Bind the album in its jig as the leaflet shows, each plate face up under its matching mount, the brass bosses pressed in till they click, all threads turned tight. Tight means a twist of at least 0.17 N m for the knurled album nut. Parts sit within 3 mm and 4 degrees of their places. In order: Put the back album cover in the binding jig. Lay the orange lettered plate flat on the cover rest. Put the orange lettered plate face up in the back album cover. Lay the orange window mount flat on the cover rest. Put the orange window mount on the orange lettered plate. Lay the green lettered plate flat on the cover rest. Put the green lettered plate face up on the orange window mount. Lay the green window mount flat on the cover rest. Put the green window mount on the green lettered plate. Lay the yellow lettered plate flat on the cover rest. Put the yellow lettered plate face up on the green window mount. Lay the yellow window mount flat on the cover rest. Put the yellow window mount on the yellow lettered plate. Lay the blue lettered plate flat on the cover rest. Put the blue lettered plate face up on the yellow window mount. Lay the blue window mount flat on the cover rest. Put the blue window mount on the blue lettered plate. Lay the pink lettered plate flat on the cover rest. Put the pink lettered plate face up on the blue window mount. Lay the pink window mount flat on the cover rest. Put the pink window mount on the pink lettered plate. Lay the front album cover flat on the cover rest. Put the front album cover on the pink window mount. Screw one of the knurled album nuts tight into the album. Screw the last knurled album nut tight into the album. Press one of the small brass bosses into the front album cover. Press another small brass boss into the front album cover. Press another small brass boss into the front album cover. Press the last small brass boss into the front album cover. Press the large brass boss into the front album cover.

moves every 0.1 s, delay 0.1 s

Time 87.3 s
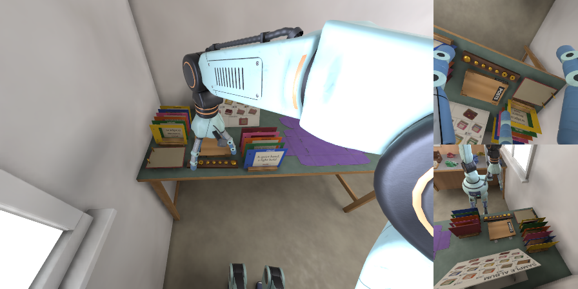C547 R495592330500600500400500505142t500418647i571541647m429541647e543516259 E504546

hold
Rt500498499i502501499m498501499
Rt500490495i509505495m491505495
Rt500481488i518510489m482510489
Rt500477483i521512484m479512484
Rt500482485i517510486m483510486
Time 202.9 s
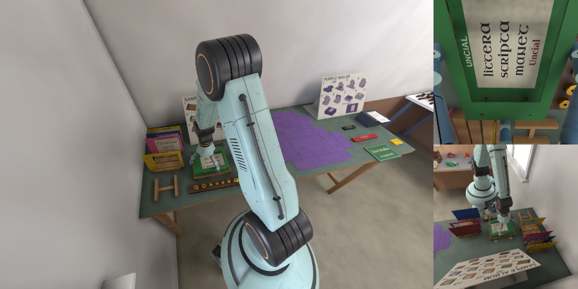C550 R487668363500600501474501403142t500412643i579545641m423543643e506530323 E457550

R500505500
R500506500
R500506500
R501506500
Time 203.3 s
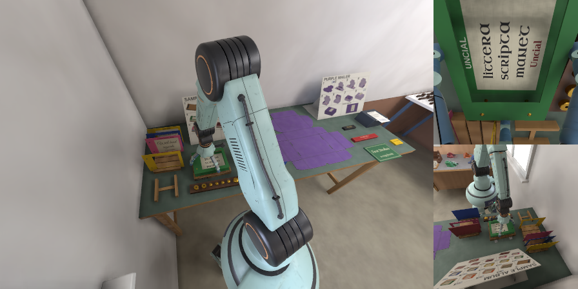C550 R487670363500600501474501403142t500412643i579545641m423543643e506532324 E457550

R501505500
R500505500
R500506500m501500500
R500506500
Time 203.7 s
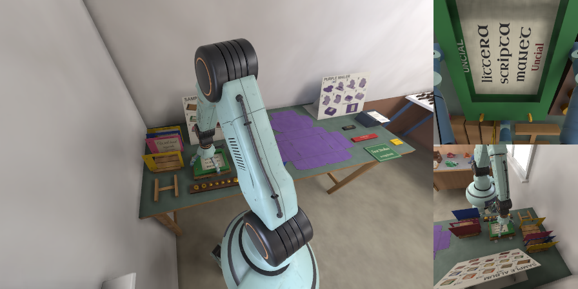C550 R487672363500600501474501403142t500412643i579545641m423543643e505533325 E457550

R500505500
R500505500
R500505500
hold
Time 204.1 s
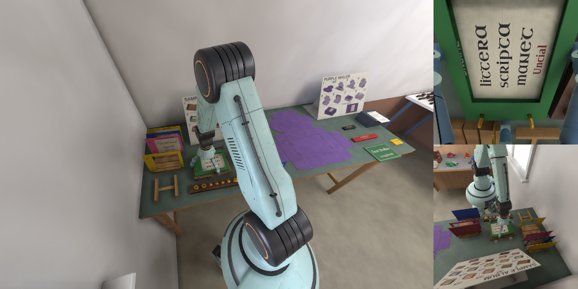C550 R487675363500600501474501403142t500412643i579545641m424544642e504535327 E457550

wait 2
Rt500501500i499499500
Rt500499500i501500500m499500500
Rt500497498i503501498m497502498
Rt500495497i504502497m495503497
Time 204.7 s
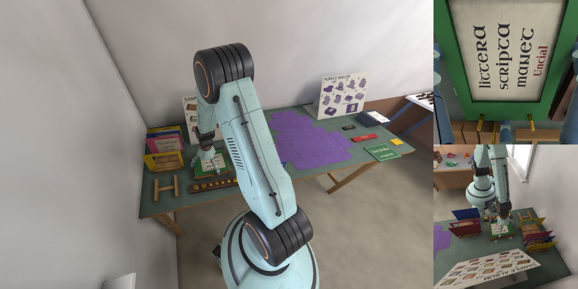C550 R487675363500600501474501403142t500411642i580545641m423544642e504535327 E457550

Rt500491493i507504494m494504495
Ri505503495m494504495
Ri503502497
Rt500498499i500501499
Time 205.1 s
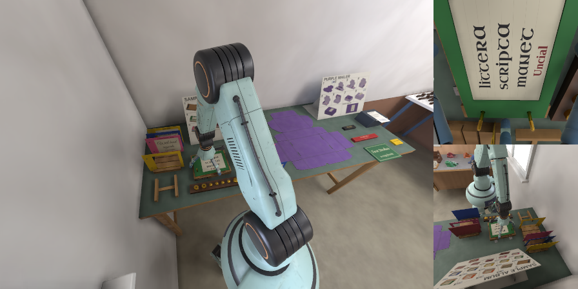C550 R487675363500600501474501403142t500402636i586549636m417548637e504535327 E457550

hold
Rm499501499
R500494500
R500487500
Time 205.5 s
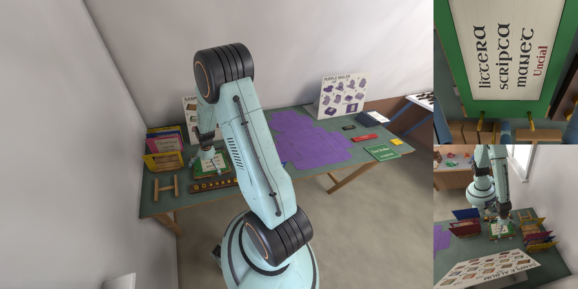C550 R487674363500600501474501403142t500401635i585549635m415549636e505534327 E457550

R500479500
R500474500
R500477500
R500483500
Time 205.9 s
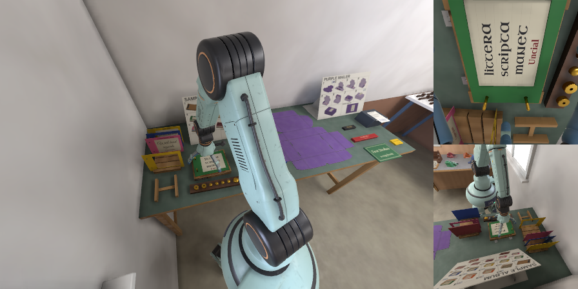C550 R487664363499600502474501403142t500401635i585549635m415549635e508528321 E457550

R500491500499500499500
hold
hold
R498492502500509500500t500504503i498499502m502499502
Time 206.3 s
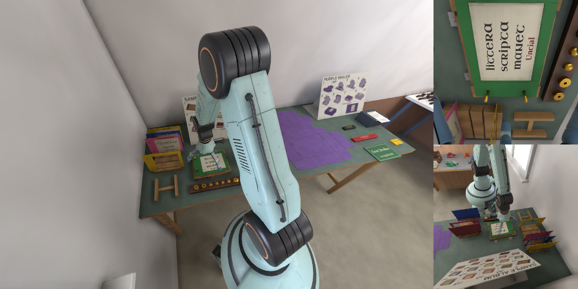C550 R487662363500600501474501403142t500401635i585549635m415549635e508527319 E457550

R495483503501519501500t500512509i491495508m510494508
R492474505502529501500t500512508i491495508
R490468506502537501500t500512508i490494508m510494508
R489465507501542501500t500511504i488493506m510494506
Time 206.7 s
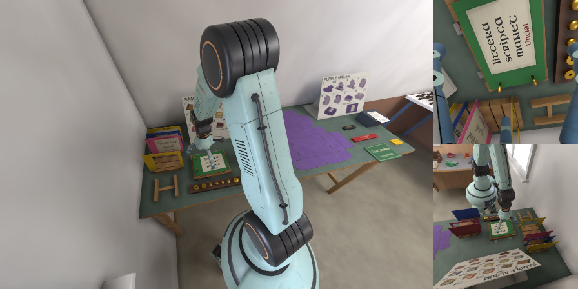C550 R484651365499600503437502423142t500413644i577545643m424544643e510523313 E457550

R488465508501543501500i488493504m510494504
R486468510501542502500t500507501i489494502m511494502
R482471512501542502500i489494500m511494500
R476477516501543502500t500503500i490494500m510495500
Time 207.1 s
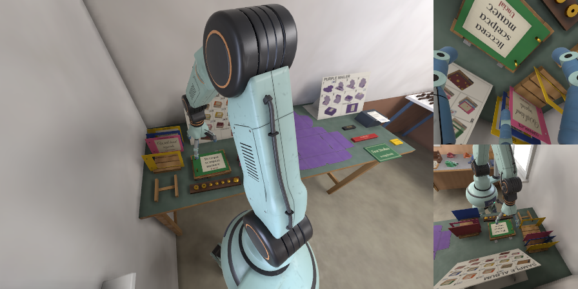C550 R478638369499600505405501469135t500423647i564537647m435537647e512520309 E457550

R469482520501544503500t500506500i490494500m509495500
R464489524501542503500t500509500i490494500m510494500
R459495527502540503500t500510500i490494500m510494500
R456501529502538503500t500509500i490494500m510494500
